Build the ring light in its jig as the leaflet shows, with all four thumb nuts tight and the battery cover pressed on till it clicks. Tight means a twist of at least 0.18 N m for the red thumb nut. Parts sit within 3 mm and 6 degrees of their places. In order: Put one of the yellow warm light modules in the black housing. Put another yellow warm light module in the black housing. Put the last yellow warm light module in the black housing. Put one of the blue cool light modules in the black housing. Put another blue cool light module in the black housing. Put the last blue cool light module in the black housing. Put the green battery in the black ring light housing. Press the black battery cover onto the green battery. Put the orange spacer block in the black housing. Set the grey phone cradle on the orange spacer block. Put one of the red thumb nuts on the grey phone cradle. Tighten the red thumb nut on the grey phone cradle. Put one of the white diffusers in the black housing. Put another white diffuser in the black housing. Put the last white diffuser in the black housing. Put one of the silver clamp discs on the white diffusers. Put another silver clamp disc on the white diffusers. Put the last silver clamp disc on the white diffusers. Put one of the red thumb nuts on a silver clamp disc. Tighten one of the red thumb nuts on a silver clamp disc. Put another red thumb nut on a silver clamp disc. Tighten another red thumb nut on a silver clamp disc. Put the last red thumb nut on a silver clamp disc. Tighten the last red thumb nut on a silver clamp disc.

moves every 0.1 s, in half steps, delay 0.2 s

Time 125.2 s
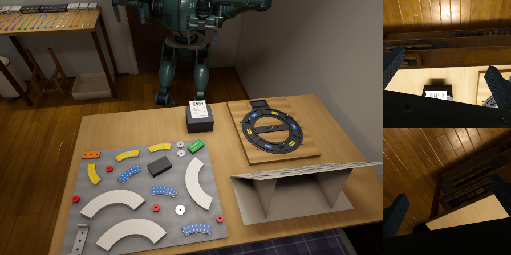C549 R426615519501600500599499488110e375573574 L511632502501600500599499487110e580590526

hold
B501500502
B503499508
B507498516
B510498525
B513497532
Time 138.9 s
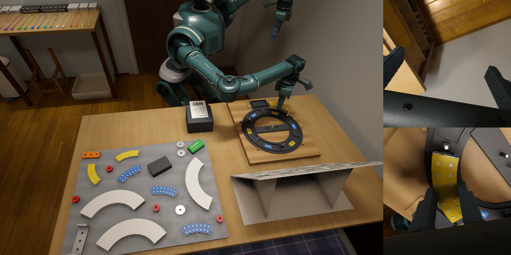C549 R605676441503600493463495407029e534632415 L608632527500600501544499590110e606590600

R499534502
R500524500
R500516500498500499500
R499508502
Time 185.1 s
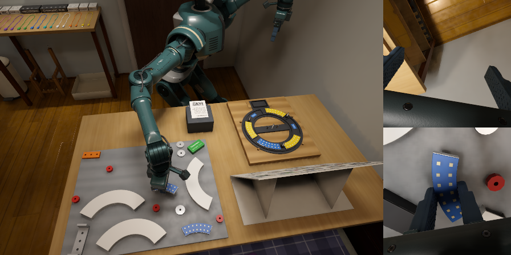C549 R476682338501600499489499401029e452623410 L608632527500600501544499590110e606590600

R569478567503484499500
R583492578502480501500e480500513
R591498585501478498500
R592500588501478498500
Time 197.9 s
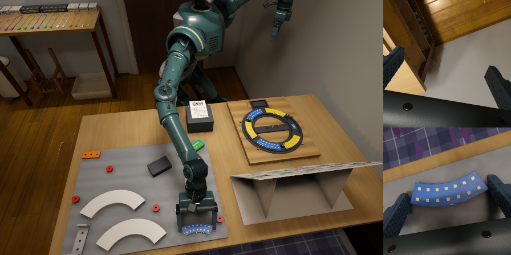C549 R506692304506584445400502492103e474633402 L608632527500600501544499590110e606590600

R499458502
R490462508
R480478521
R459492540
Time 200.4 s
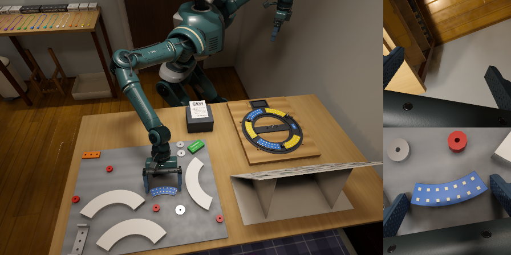C549 R475691336505583445400501492110e435611424 L608632527500600501544499590110e606590600

hold
R500496500
R500488500502500501500
R500472500504500500500
R500450500509498501500
R499440502512492503500
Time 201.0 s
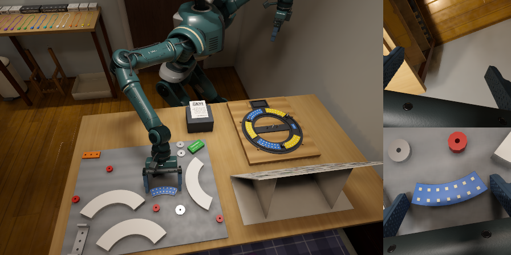C549 R475690337505583445400501492110e435611424 L608632527500600501544499590110e606590600

R499444502514482504500
R502462501518462504500e497516498
R503484502522442507500
R506498501524426510500
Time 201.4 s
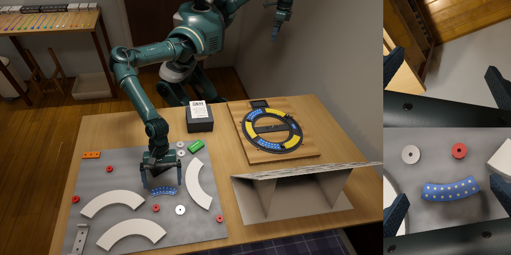C549 R475678337507588453401500485110e434609425 L608632527500600501544499590110e606590600

R506502501524412515500
R505502503523404519500
R503502502518404523500
R501504503515408526500
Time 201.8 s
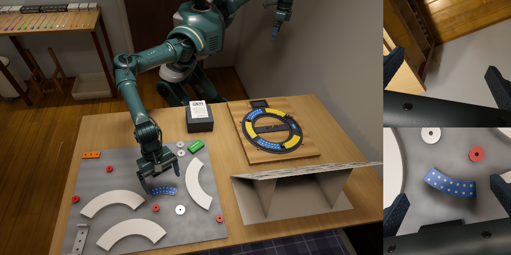C549 R476676337519595476423499437110e438615420 L608632527500600501544499590110e606590600

R499502502509416527500
R500502500505428522500
R498502499502452515500
R498502499501472510500
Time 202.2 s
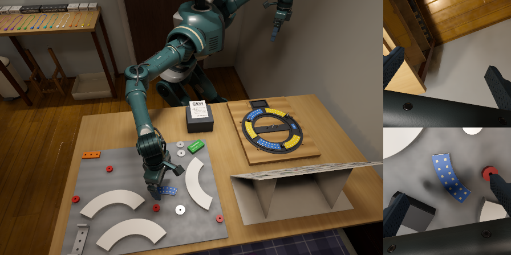C549 R476677338509600498482499402110e450620411 L608632527500600501544499590110e606590600

R500500500500488504500
hold
hold
hold
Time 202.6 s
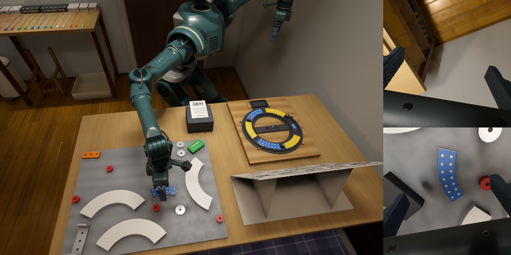C549 R476677338501600500508500400110e452621410 L608632527500600501544499590110e606590600

R500500500500500500460
R500500500500500500460
R500500500500500500460
R500500500500500500460
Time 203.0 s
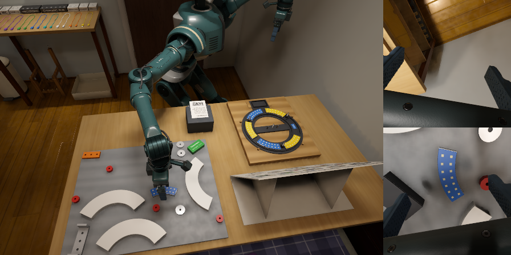C549 R476677338501600500508500400101e452621410 L608632527500600501544499590110e606590600

R500500500500500500460
R500500500500500500465
hold
hold
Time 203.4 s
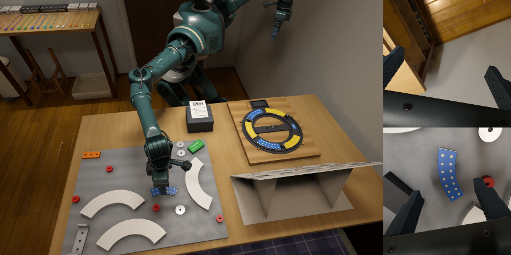C549 R476677338501600500508500400065e452621410 L608632527500600501544499590110e606590600

hold
hold
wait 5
R500504500
R498508499
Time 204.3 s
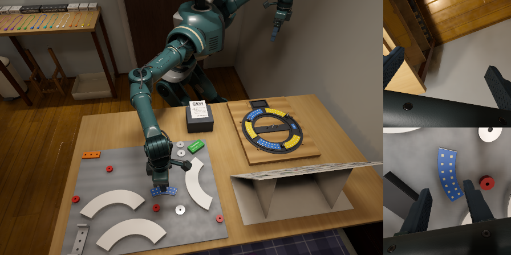C549 R476677338501600500508500400044e452621410 L608632527500600501544499590110e606590600

R497520498
R496532500
R496540500
R496540500498502499500
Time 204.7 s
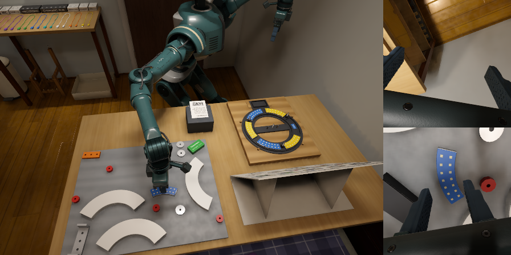C549 R476680337501600500508500400044e453621409 L608632527500600501544499590110e606590600

R498540499
R498536499500500500500
R500526500
R500514500
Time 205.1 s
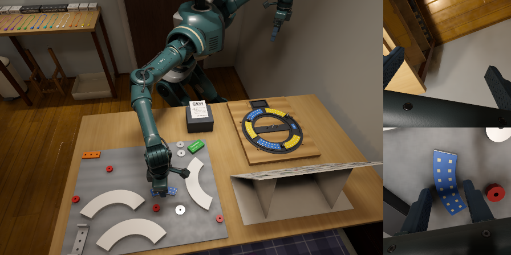C549 R475689337501600499507499400044e453622409 L608632527500600501544499590110e606590600

R500506500
hold
hold
hold
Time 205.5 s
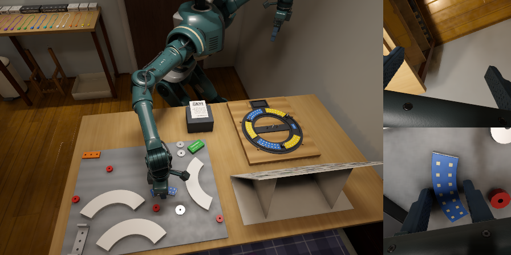C549 R475692337501600499507499400044e454623409 L608632527500600501544499590110e606590600

R500498500500500500460
R500500500500500500460
R500500500500500500460
R500500500500500500466
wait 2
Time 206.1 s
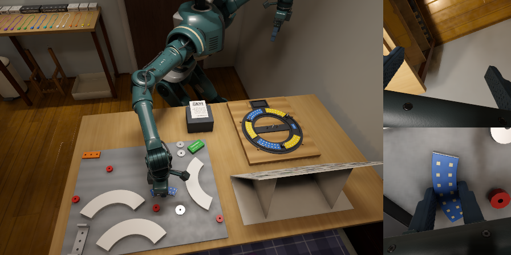C549 R475692337501600499507499400029e454623409 L608632527500600501544499590110e606590600

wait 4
R500496500
R500488500
R502470501
R502444504
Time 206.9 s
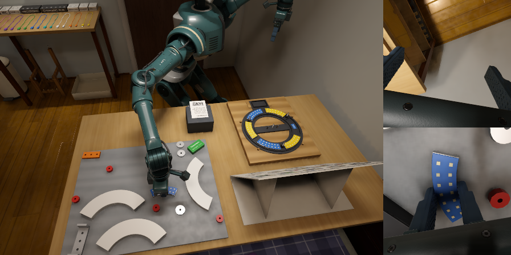C549 R475692337501600499507499400029e454623409 L608632527500600501544499590110e606590600

R514432508500504500500e487496506
R533434518500512500500e489498507
R558452531502518501500e492498505
R580476545502524501500
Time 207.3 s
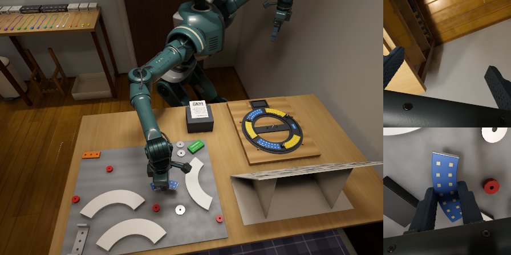C549 R477679339501600499504499400029e452621410 L608632527500600501544499590110e606590600

R597492553500530500500
R605500558500532500500
R607500559502532501500
R610502561502532501500
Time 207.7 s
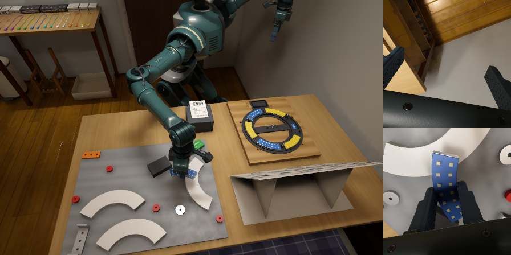C549 R496674349500600499485499401029e451621411 L608632527500600501544499590110e606590600

R611502560500534500500
R608500558500534500500
R610500559501532498500
R607500559500532500500
